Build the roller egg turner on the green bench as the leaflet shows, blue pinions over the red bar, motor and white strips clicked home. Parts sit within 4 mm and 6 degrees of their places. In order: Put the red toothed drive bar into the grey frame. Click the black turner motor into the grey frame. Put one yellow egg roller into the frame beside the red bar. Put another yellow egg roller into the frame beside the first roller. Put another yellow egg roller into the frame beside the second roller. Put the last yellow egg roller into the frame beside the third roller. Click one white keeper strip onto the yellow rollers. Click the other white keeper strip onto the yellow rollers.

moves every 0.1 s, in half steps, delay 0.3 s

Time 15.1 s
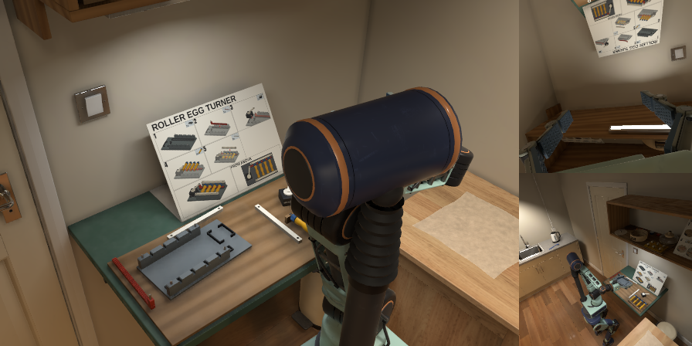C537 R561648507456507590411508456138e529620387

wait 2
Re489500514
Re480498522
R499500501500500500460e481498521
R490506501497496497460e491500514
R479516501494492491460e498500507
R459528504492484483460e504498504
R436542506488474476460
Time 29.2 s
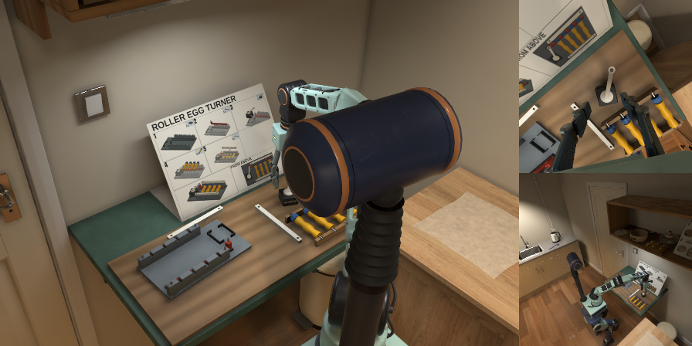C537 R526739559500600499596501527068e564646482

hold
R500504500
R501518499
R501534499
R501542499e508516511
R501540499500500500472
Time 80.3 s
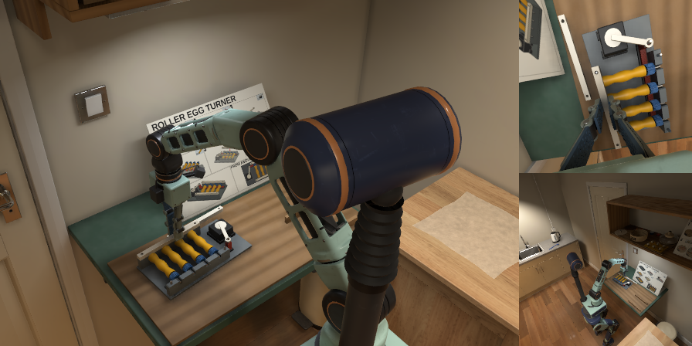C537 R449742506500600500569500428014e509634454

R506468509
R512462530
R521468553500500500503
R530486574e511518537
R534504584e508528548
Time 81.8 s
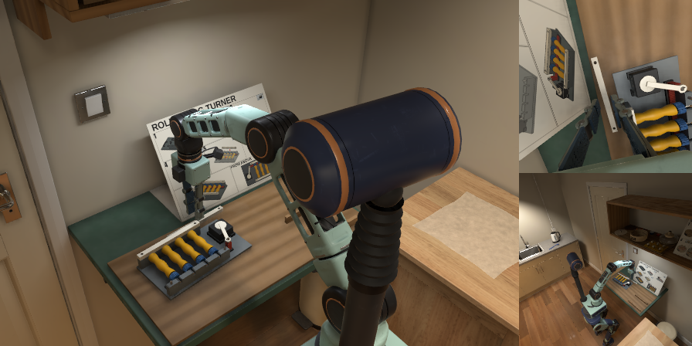C537 R459745531501600500569499427027e511644468

R500536500
R500534500501500501480
R500522500
hold
R500500500
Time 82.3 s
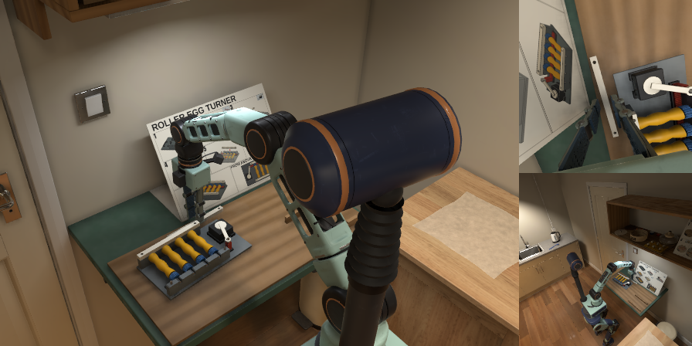C537 R459750531501600500569499427027e510645469

hold
hold
hold
hold
R500482500
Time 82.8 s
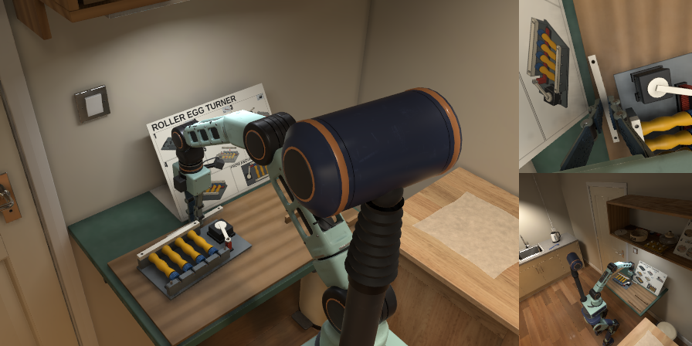C537 R459753531500600501569500427013e509646469

R501460499
R502434493
R502424482
R506436458
R511460431499498499500
R514482405
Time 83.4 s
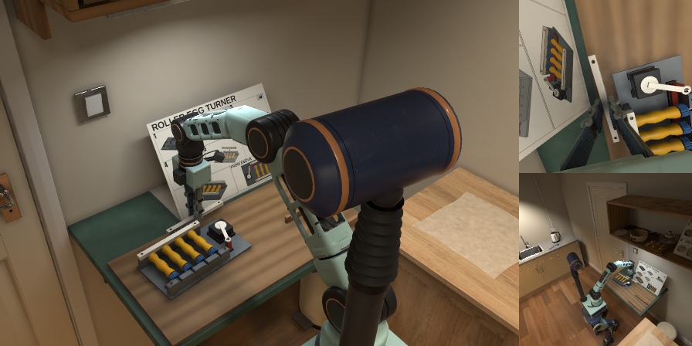C537 R459745531500600501569501427013e511642466

R517494388
R517500383
R517500383
R517502388499500499500
R517504400
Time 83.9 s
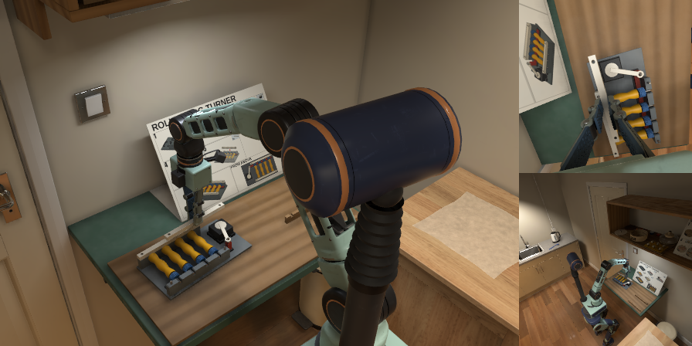C537 R462735510500600501569501428013e518628451

R511512428499500499500
R505516459
R502512484
hold
hold
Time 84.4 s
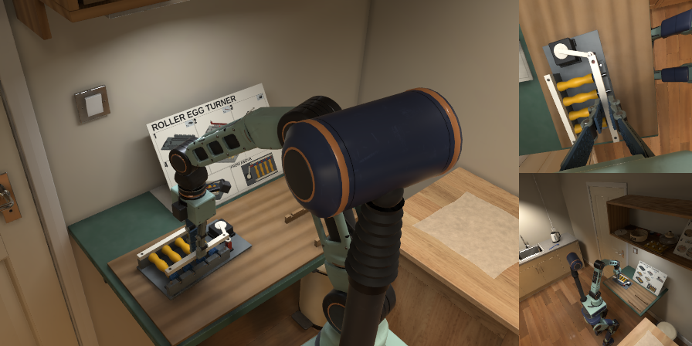C537 R466736482501600502569501428013e525620436

hold
R500506500
R499512501
R499514501
R500512500
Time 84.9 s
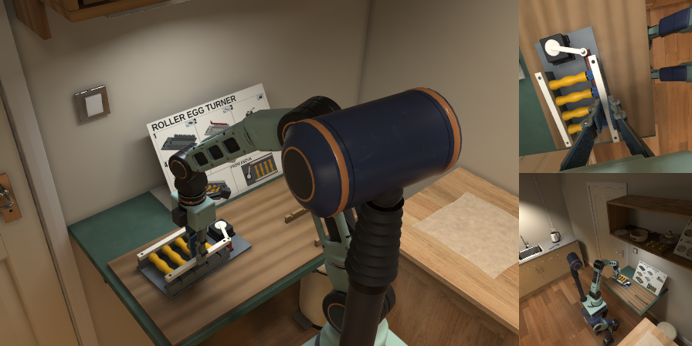C537 R466738480501600501569500428013e525620436

R501512499
R500512500
R499512501
R500510500
hold
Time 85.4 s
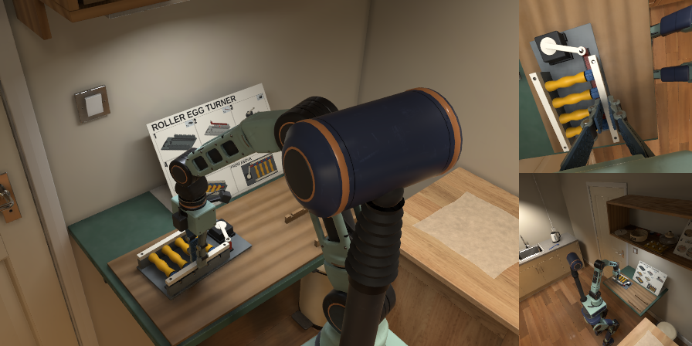C537 R466741480501600501569500428013e524620437

R500508500
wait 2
R500516500
R500526500
R500530500
R499530501
R499514501
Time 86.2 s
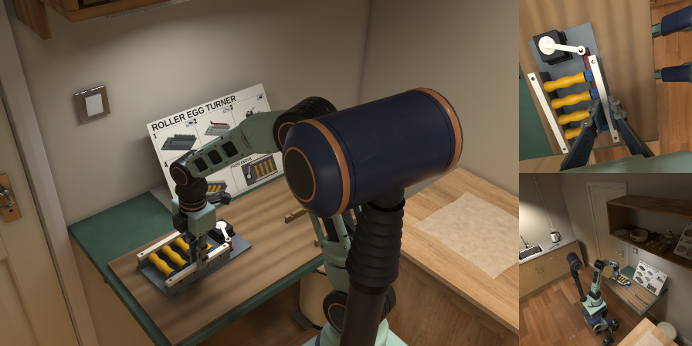C537 R466742480501600501569500428013e523621437

R500498500
R500494500
hold
hold
R499496501500500500511
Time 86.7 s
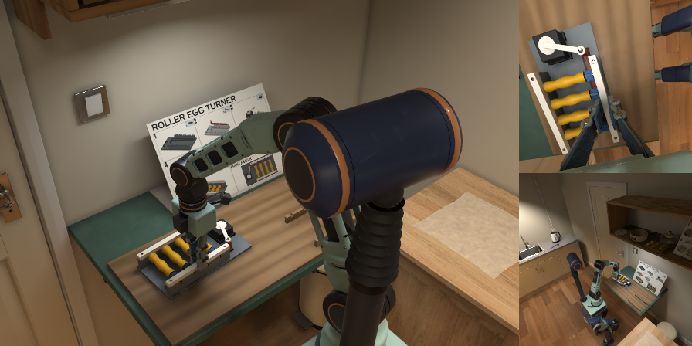C537 R466742480501600501569500428013e523621437

R499500501
hold
R501500499
R501484499
R501470499
R500476500
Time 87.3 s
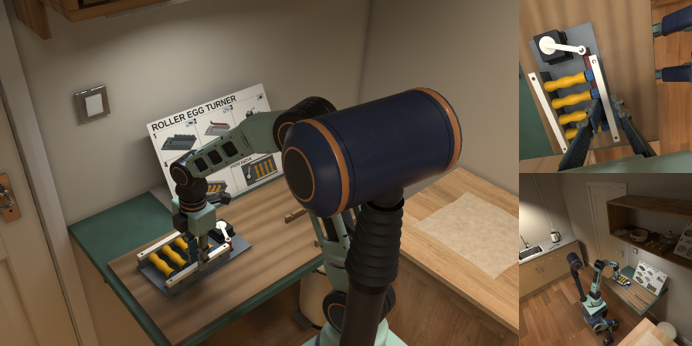C537 R466742481501600501569501428024e523621437

hold
Re490500493
R503478497503500503536
R509434492507500507500
R524406482515500519500
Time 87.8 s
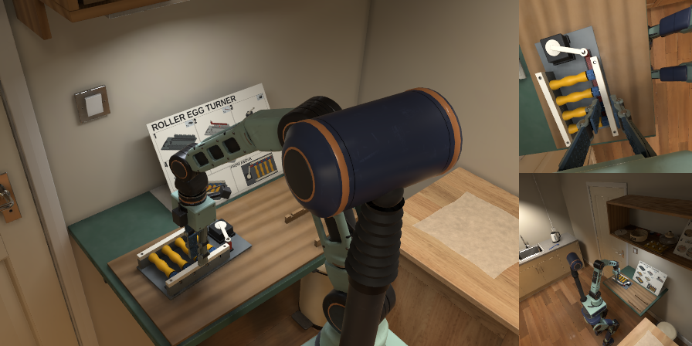C537 R466738480501600501569500428024e525620435

R537404469524500530500
R540422467525500531500
R531446475519500526500
R516474487511500514500
R507490496504500504500
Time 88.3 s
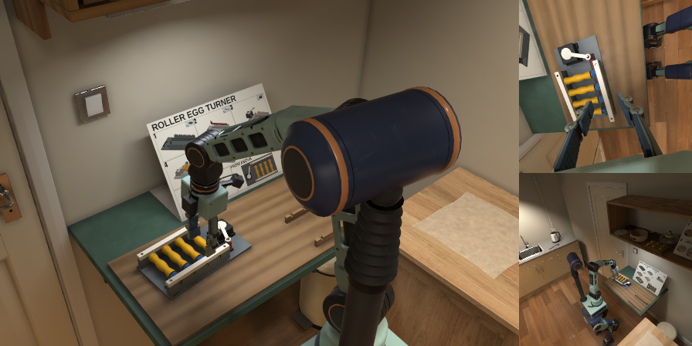C537 R471721477487598513568518429060e543613420

hold
hold
R499500501500500500500
hold
hold
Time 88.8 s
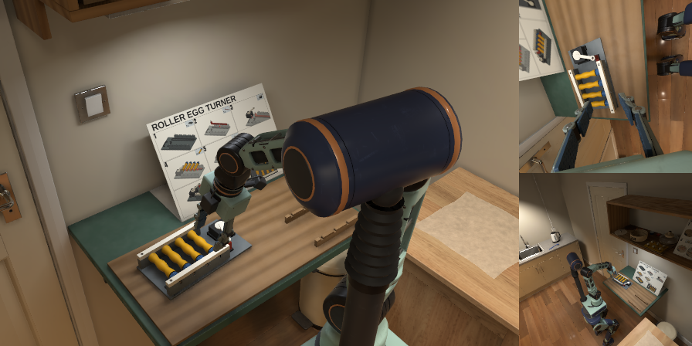C537 R476713473474594523565534432060e559613408

hold
hold
hold
hold
hold
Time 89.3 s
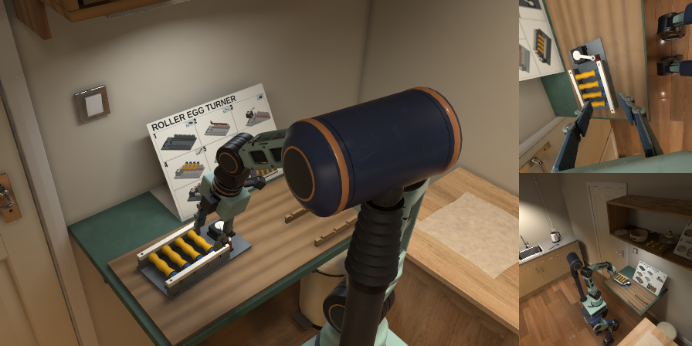C537 R475713473474594523565534432060e559613408

hold
hold
hold
hold
hold
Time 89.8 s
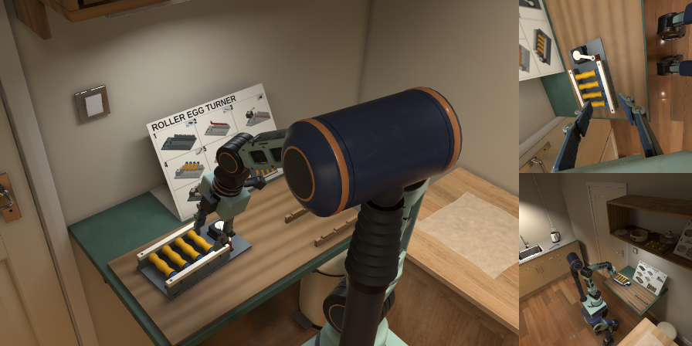C537 R475713473474594523565534432060e559613408

done
